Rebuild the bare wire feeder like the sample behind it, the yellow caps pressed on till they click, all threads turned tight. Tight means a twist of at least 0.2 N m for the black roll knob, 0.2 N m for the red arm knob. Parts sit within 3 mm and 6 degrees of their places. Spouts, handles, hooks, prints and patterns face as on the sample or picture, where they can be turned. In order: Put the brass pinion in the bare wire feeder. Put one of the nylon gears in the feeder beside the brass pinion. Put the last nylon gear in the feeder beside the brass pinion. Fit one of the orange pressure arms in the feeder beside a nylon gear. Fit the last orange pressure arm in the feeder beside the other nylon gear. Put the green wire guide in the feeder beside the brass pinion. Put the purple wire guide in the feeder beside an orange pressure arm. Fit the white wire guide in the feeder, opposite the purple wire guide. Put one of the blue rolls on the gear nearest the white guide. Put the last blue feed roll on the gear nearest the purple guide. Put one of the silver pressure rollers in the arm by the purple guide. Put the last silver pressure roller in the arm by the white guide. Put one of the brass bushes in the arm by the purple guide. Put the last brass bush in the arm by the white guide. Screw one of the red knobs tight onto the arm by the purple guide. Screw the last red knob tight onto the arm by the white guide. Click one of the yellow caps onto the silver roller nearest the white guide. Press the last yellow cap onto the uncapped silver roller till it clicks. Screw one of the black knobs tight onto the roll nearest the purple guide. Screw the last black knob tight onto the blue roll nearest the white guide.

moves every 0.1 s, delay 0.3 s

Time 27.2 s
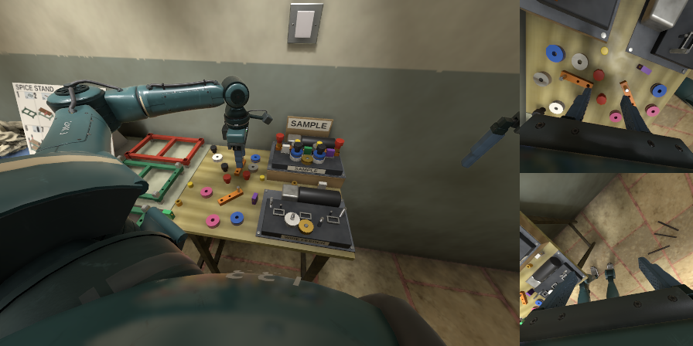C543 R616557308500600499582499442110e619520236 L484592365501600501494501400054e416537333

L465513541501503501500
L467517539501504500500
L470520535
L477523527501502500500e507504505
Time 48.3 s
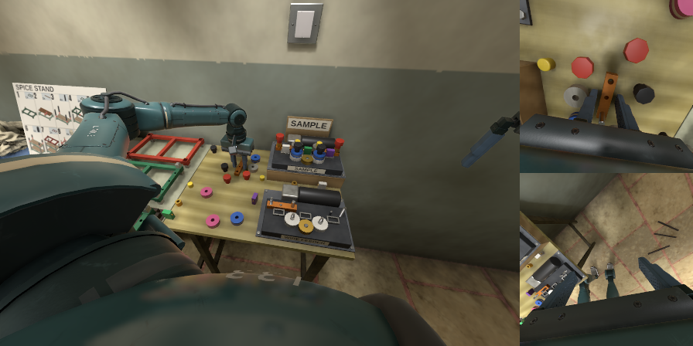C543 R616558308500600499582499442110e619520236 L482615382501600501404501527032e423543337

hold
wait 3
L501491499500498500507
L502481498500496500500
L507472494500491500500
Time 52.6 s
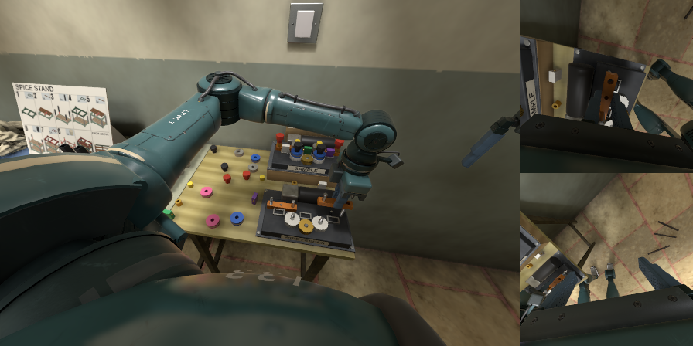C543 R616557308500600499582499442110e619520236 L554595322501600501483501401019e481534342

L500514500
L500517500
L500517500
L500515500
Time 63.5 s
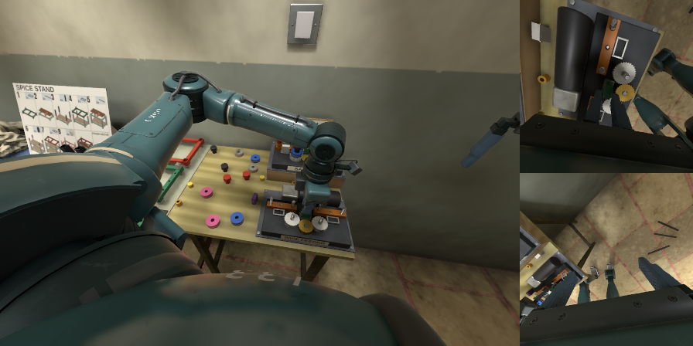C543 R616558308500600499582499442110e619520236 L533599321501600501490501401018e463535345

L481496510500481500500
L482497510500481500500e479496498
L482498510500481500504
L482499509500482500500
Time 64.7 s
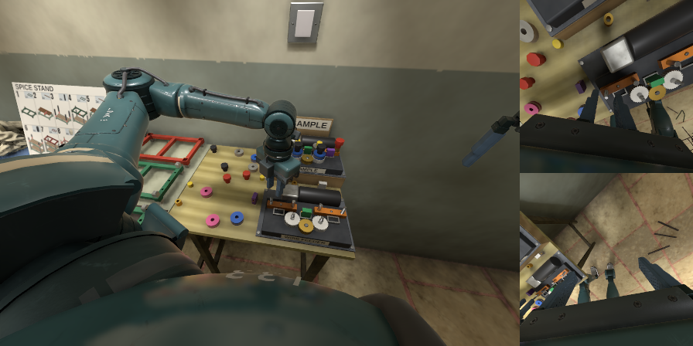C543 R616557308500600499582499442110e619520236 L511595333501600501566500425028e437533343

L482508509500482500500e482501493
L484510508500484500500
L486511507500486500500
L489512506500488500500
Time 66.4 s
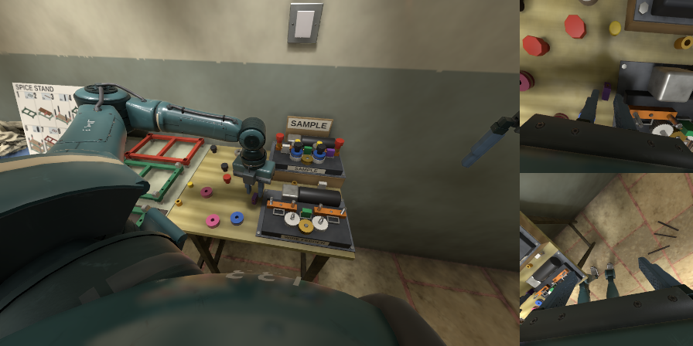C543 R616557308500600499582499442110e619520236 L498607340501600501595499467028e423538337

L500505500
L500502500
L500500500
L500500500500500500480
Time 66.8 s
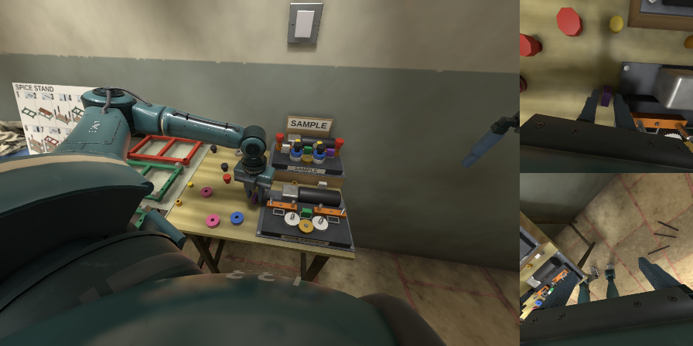C543 R616557308500600499582499442110e619520236 L498613340500600501595500467028e424540338

hold
hold
hold
hold
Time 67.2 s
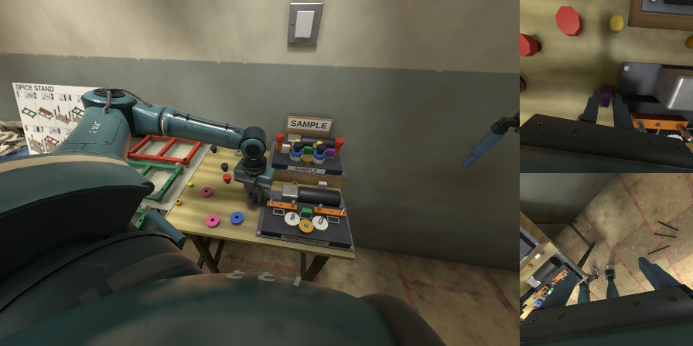C543 R616557308500600499582499442110e619520236 L498613340500600501595500467019e424540338

hold
L500492500500502500500
L501483500500505500500
L505474498500509500500
L509471496500513500500e505487502
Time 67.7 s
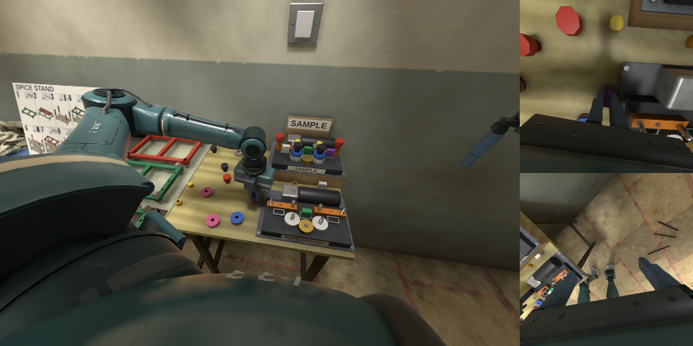C543 R616557308500600499582499442110e619520236 L498613340500600501594500467012e424540338

L516470494500516500500
L520472492500518500500
L523476490500518500500
L525480490500518500500
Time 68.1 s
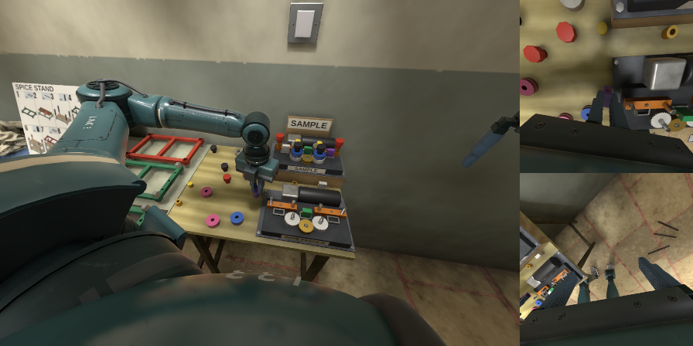C543 R616557308500600499582499442110e619520236 L500602339501600501588500453012e425537338

L526484490500519500500
L526487490499518500500
L526489489500518500500
L527491489500518500500e528493505
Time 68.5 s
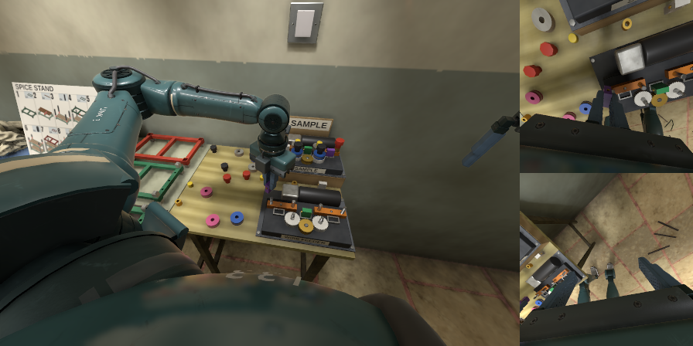C543 R616557308500600499582499442110e619520236 L510592335500600501573500432012e434532342

L527492489500518499500e529492503
L528494489500518499500
L529496488500519499500
L528498488500519500500
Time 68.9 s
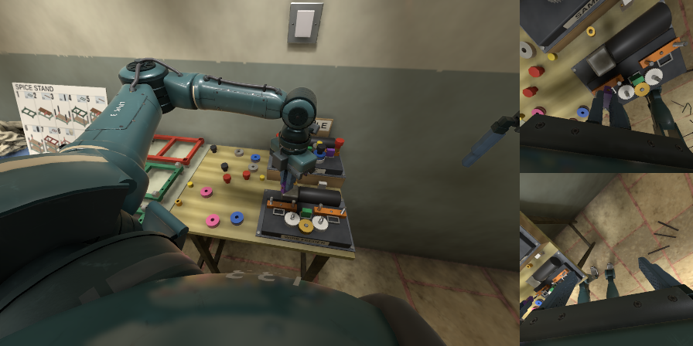C543 R616557308500600499582499442110e619520236 L521588331500600501552501415012e446530344

L528499488500518500500
L530501488500518500500
L531504488500518500500
L531508488500519500500e533502495
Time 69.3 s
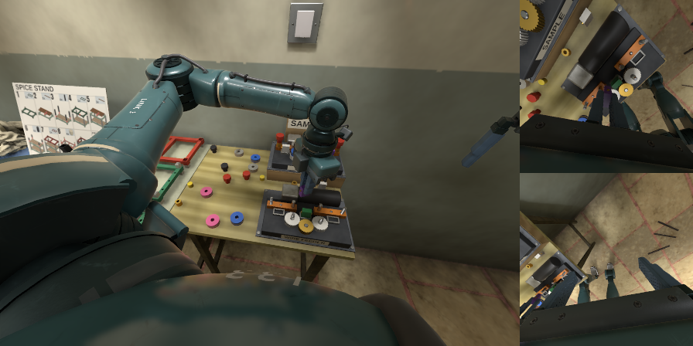C543 R616557308500600499582499442110e619520236 L533586325501600501527501404012e458528345

L530513488500518499500e531504494
L528518489500516499500
L520521492500513500500
L512522495500509500500
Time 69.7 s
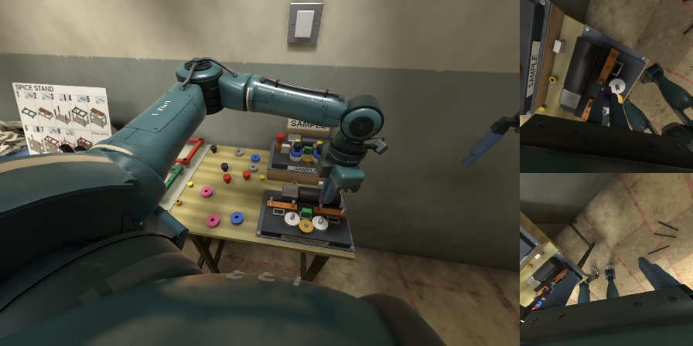C543 R616557308500600499582499442110e619520236 L546588320500600500500500400012e472529344

L505519497
L502514499
L500509500
L500506500
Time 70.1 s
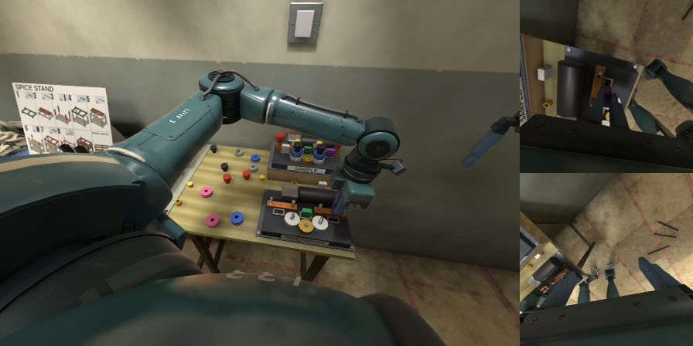C543 R616557308500600499582499442110e619520236 L553597317500600500484500401012e482533341

hold
L500501500
hold
L500500500500501500500
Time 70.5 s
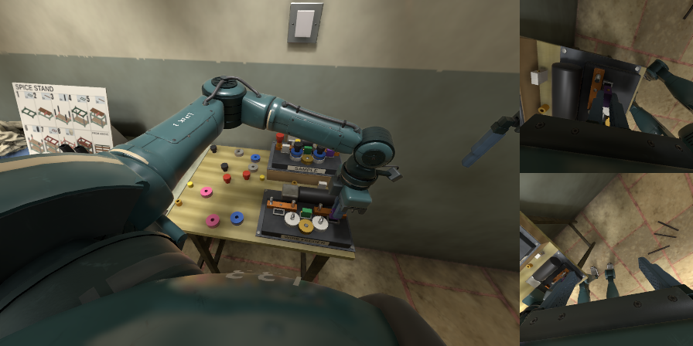C543 R616557308500600499582499442110e619520236 L554601317501600500484500401012e483536341

hold
L500500500
L500501500
L499504500
L499507500
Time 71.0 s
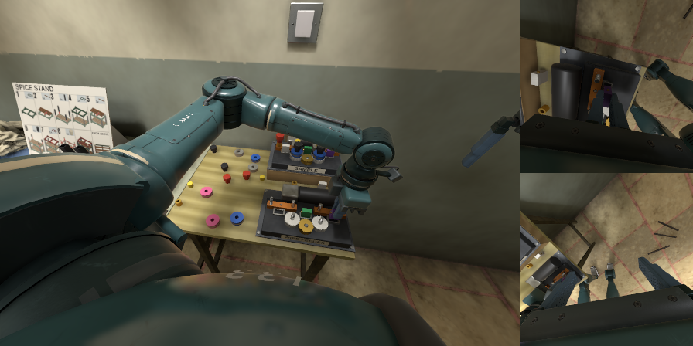C543 R616557308500600499582499442110e619520236 L554601317501600500483500401012e483536341

L500508500
L501508500
L501509500
L500511500
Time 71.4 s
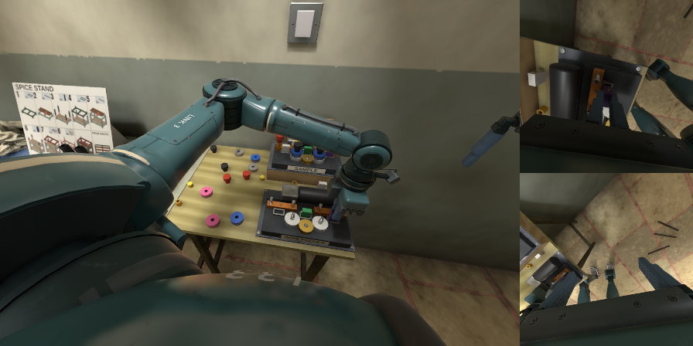C543 R616557308500600499582499442110e619520236 L554603317501600500483500401012e483537341

L500511500500500499500
hold
hold
L500506500
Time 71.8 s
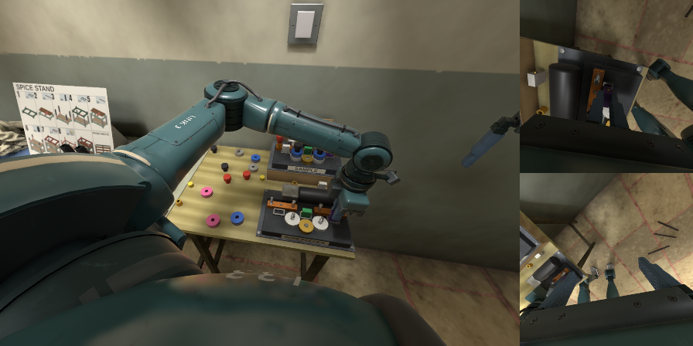C543 R616557308500600499582499442110e619520236 L554603318500600501483501401012e484537342

L500501500
L500497500
L500493500
hold
hold
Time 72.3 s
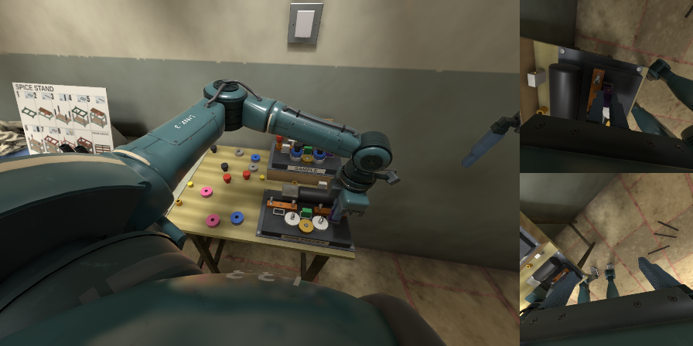C543 R616557308500600499582499442110e619520236 L554603317501600501483501401012e483537341

hold
L500503500
L501507500
L501508500e503501499
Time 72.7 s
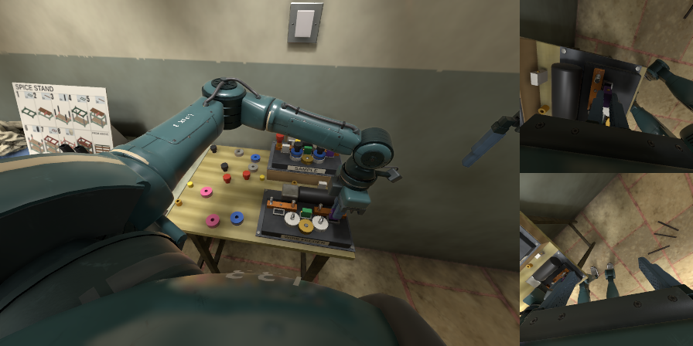C543 R616557308500600499582499442110e619520236 L554601317501600501483501401012e483536341

L500508500
L500507500
L499506500
L499504500
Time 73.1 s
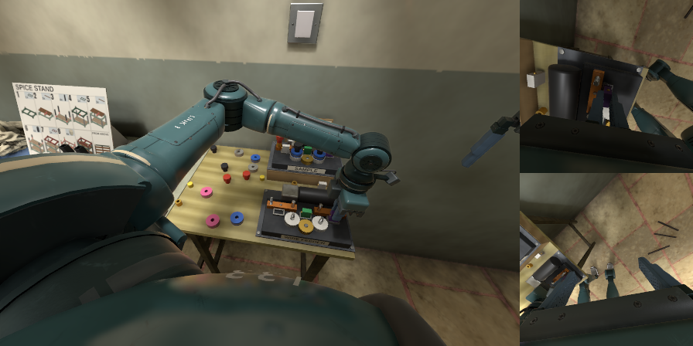C543 R616558308500600499582499442110e619520236 L554604317501600501483501401012e483538341

hold
hold
L499501500500500501510
L500499500500500501506
L500492501500499501500
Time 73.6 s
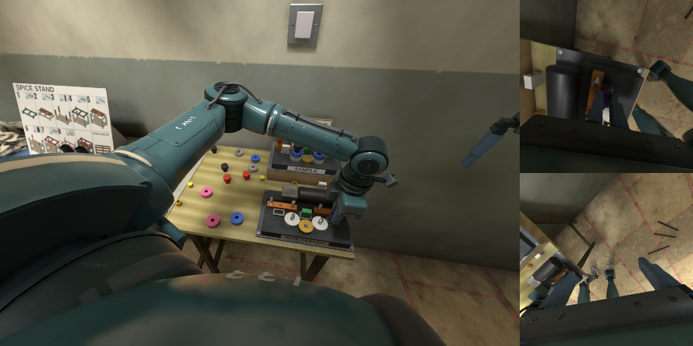C543 R616558308500600499582499442110e619520236 L554605317502600501483501401012e483538341

L501484501500497500500
L501482504500492499500
L501484508500487499503
L501488513500483499500
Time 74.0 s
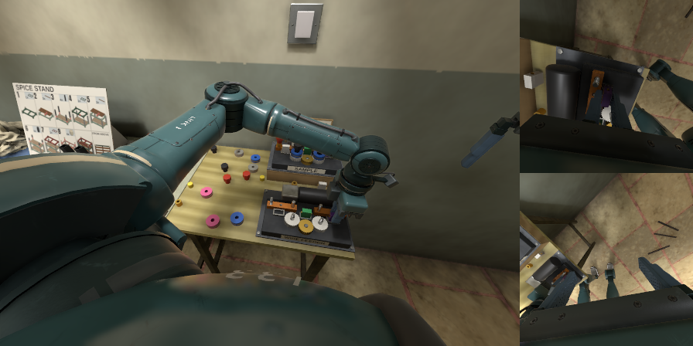C543 R616558308500600499582499442110e619520236 L554604317501600501483501401018e483538341

L502491516500481498505
L502494517500481498500e493496502
L501495517500481498504e496495501
L501497517500481499500
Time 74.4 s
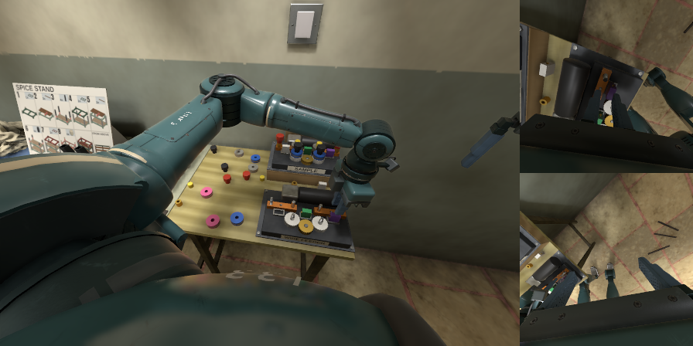C543 R616558308500600499582499442110e619520236 L554598320502600501500501400021e482535342

L501498517501480499504
L502499517501480498500
L502500516501481498503
L501500516501481498500
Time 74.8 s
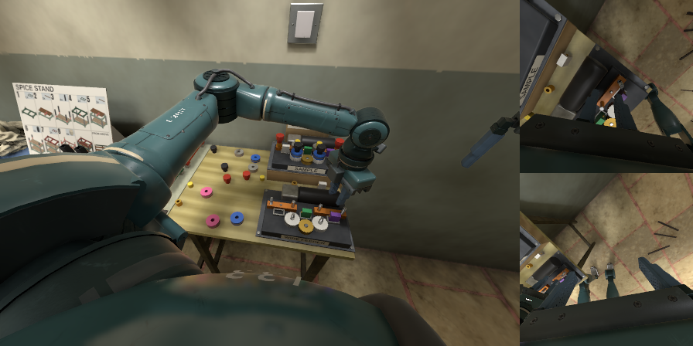C543 R616558308500600499582499442110e619520236 L555595327504600501528500404028e479533342

L501501516501481499504
L501502516501481499500
L501502515501481499500e499499500
L501502515502481499500e499498500
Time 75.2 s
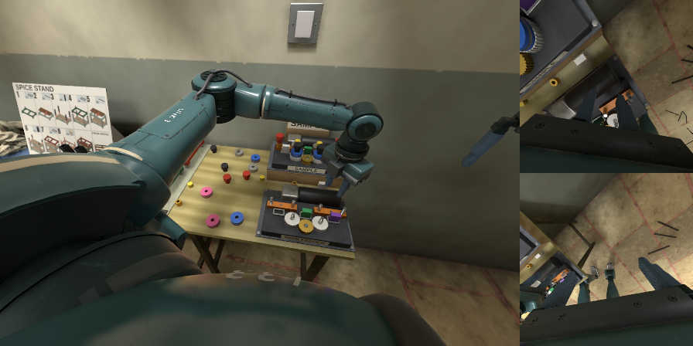C543 R616557308500600499582499442110e619520236 L556595334506600504554500416035e478533343

L502503516502481499500e502499499
L502505516501481499500e503499499
L501506517501481499500e502503500
Re501500499 L500505516502482499500e502502500
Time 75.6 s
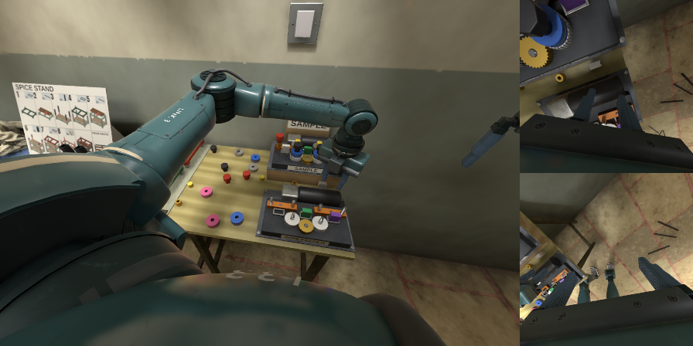C543 R616558308500600499582499442110e619520236 L556596341506600507576500434039e478534343

L500508514502483499500
R500501500500500500500 L501509512501485499500
L501508510501488500500
L499509508501490500500
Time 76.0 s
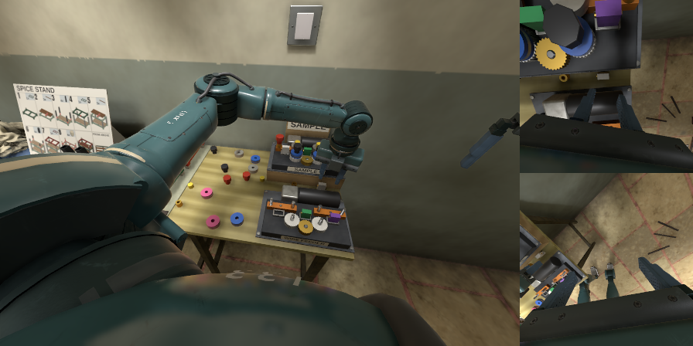C543 R616558308500600499582499442110e619520236 L557599348505599510591500458039e479535342

L500509506501491500500
L500511503
L500512501501498500500
L500510501
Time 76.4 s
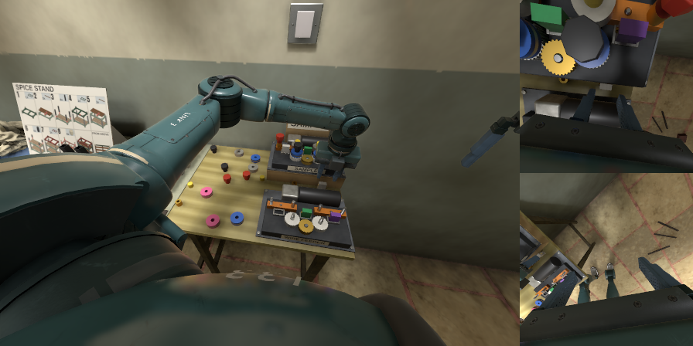C543 R616557308500600499582499442110e619520236 L557601352503599513597500476039e480536342

L500507500
hold
L500501500
hold
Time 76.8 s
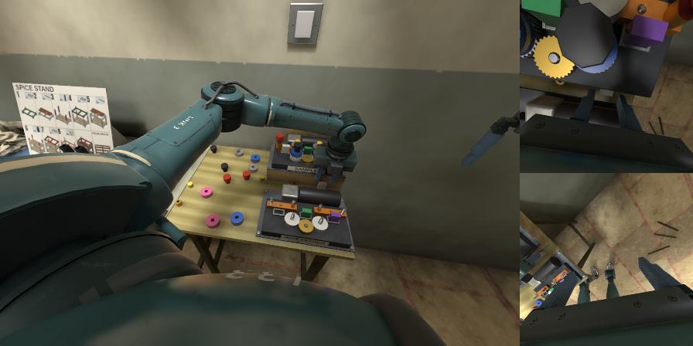C543 R616557308500600499582499442110e619520236 L557606353503599514598500481039e481538342

hold
L500508500
L500515500499500499500
L499515500
L499510500
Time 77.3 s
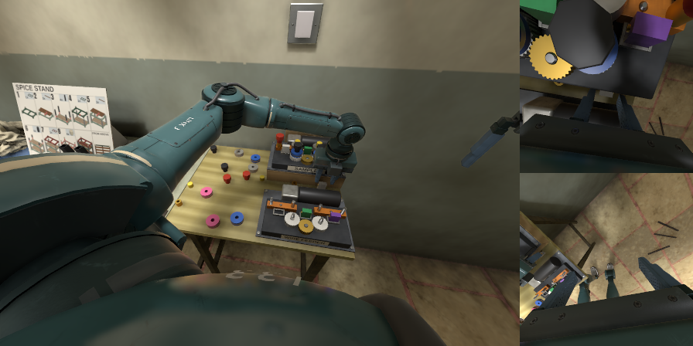C543 R616557308500600499582499442110e619520236 L557607353503599514598500481039e481539342

L500505500
hold
hold
L500500500500500500479
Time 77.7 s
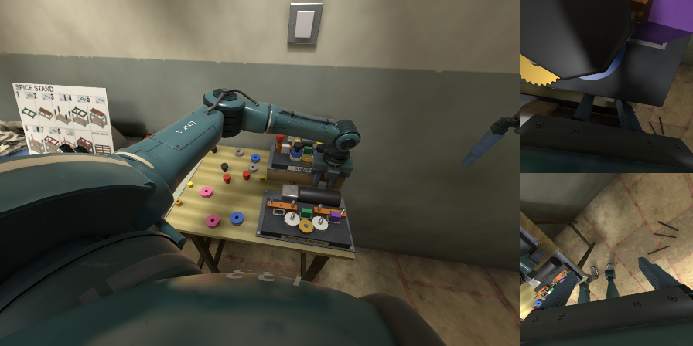C543 R616557308500600499582499442110e619520236 L556612353504599513598499481039e481542342

hold
hold
hold
hold
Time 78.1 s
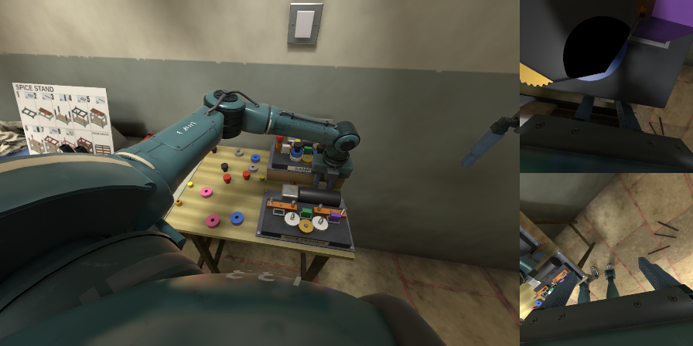C543 R616557308500600499582499442110e619520236 L557612354504599513598499481033e481542342

hold
L500491499
L498481498e497486502
L492472495500499500500
L485468490
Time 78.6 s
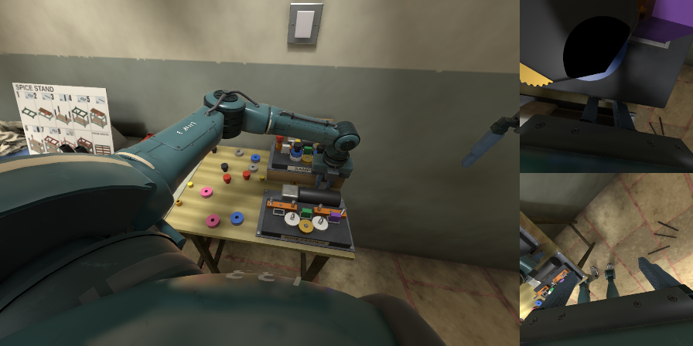C543 R616557308500600499582499442110e619520236 L557612354504599513598499481024e481542342

L475467482
R500500500 L467471475
L462478471500499500500
L459484470e463489503
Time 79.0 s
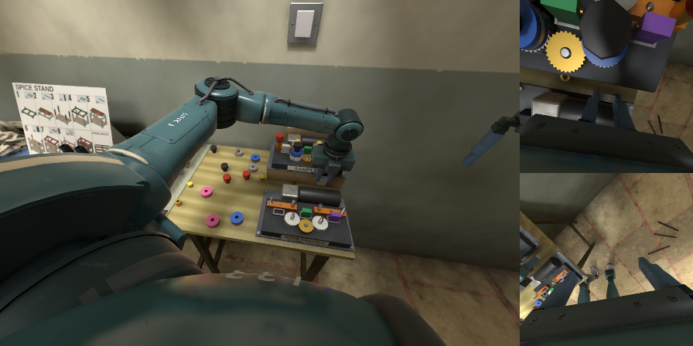C543 R616557308500600499582499442110e619520236 L553602351504599513598499481024e477536343

L457490469e464490501
L456496468e466493499
L459503469499499501500
L462509471
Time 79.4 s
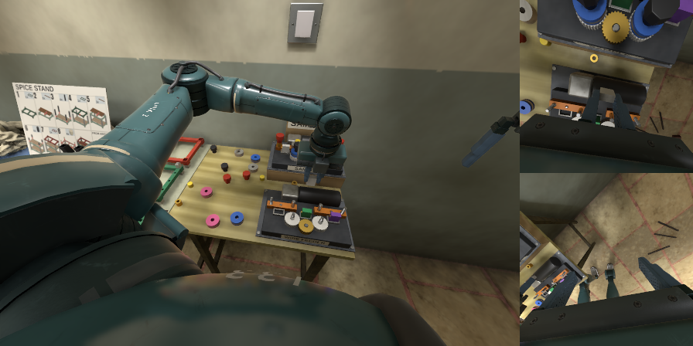C543 R616557308500600499582499442110e619520236 L538592340504599514598498482024e462530345

L470514478
L479517485
L490517492
L497514497
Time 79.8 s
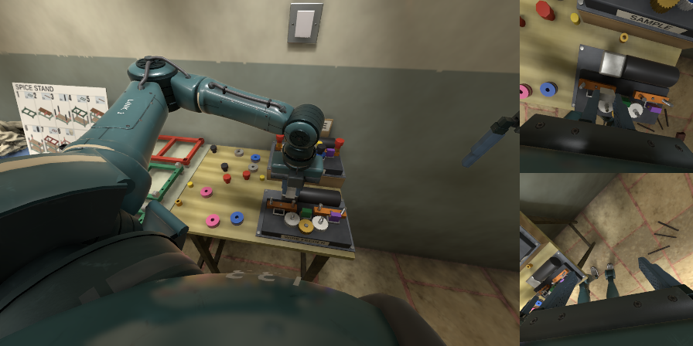C543 R616557308500600499582499442110e619520236 L521592327504599514599499483024e449529344

L500510500
L500507500
hold
hold
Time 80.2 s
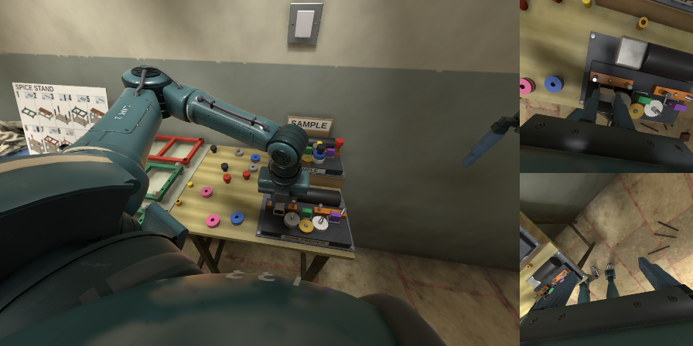C543 R616557308500600499582499442110e619520236 L516599323503599513599499483024e445532344

hold
L500504501
L500507501
L500509500
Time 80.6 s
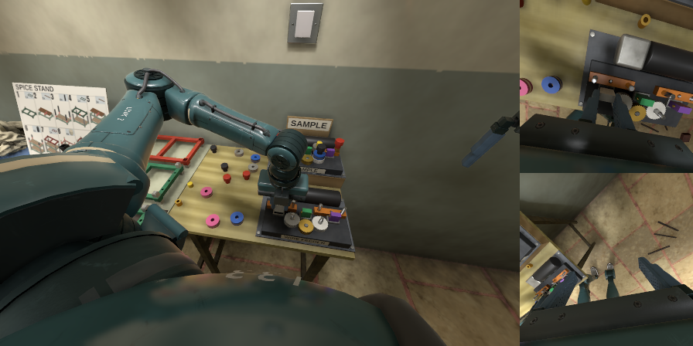C543 R616557308500600499582499442110e619520236 L516601323503599513599499483024e445533344

L500508500
L500507500
L500506500
hold
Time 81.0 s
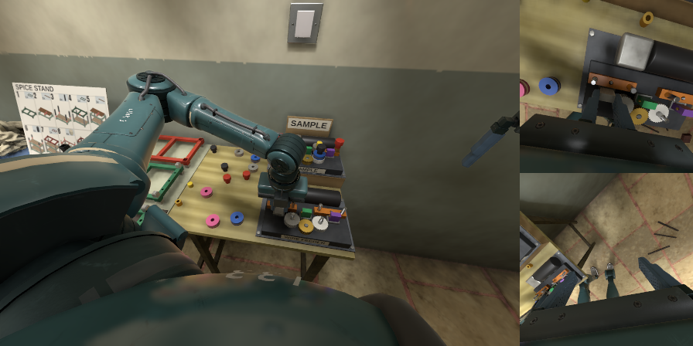C543 R616557308500600499582499442110e619520236 L516603323503599513599499483024e446535345

hold
L500502500500500501510
L500499501500500501506
L500491501
L497482500500500500506
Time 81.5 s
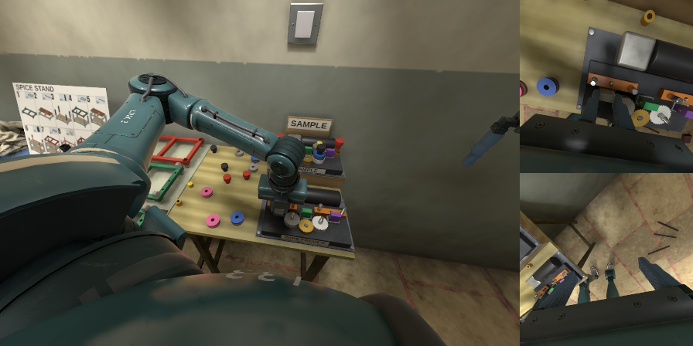C543 R616557308500600499582499442110e619520236 L516605323504599513599499483024e446536345

L485478499499500500500e480488496
L471481500497500500519e465489491
L458490500495500500500
L450500500494500501510
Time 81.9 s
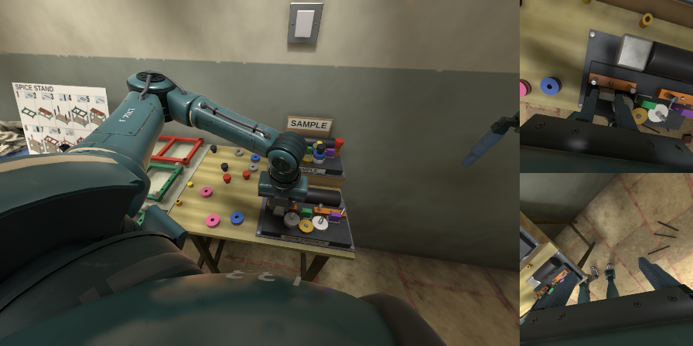C543 R616557308500600499582499442110e619520236 L515601323503599513599500483032e445534344

L450511500494500502500
L455519499495500502500
L468523499496500501500
L480524499497500501500
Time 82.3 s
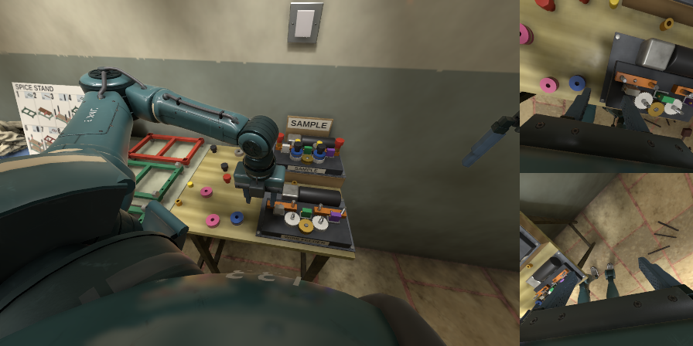C543 R616557308500600499582499442110e619520236 L499596323503600508599499483055e426532339

L490520500
L496515500
L500510500
L501507500
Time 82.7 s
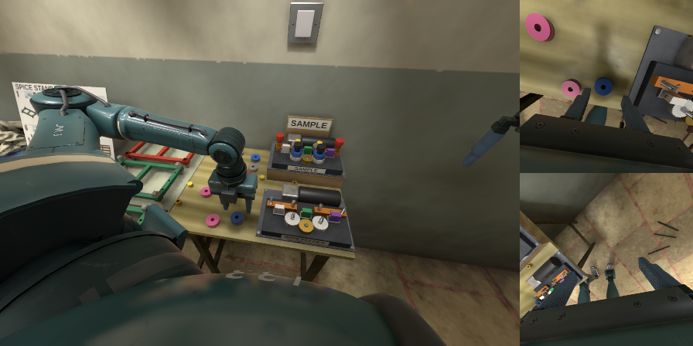C543 R616557308500600499582499442110e619520236 L485605323501600501599499483055e411538330

hold
L500501501
hold
hold
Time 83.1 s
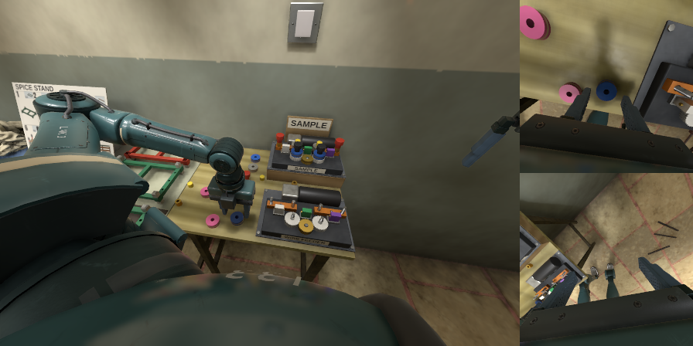C543 R616557308500600499582499442110e619520236 L484610323501600501599500483055e411539330

L500506500
L500511500
L500513499
L500512500
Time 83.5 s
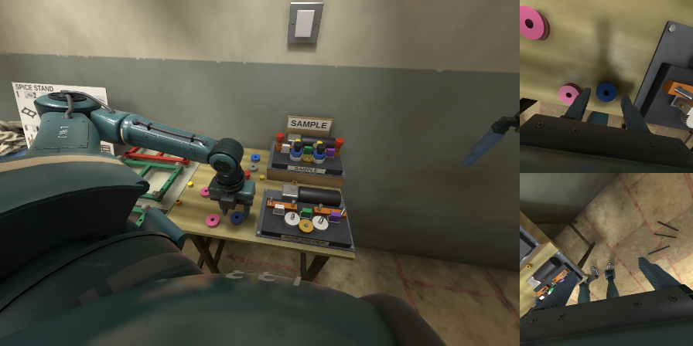C543 R616557308500600499582499442110e619520236 L484611323501600501599500483055e411539330

L499510500
L500506500
L500503500
hold
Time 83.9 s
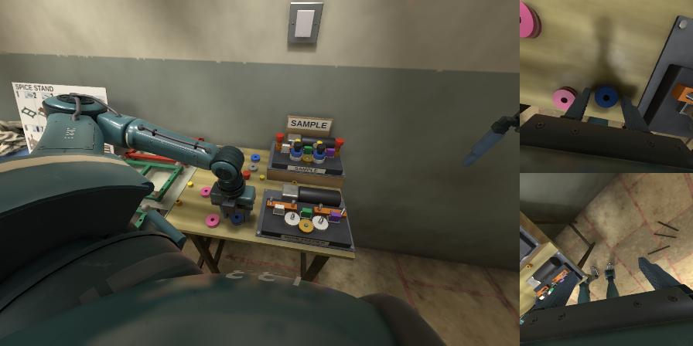C543 R616557308500600499582499442110e619520236 L484616323501600501599500483055e412540331

L500500500
L500500500500500499481
hold
hold
